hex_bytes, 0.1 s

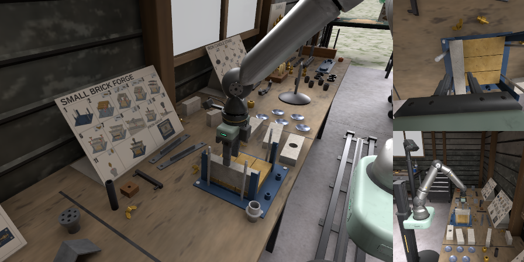R 100 435 572, 0 100 0, 55 0 83, 42. Base. Camera 556, 0 52 86, 100 0 0

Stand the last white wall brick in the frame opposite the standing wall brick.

8628B27A68008027558C8800800800
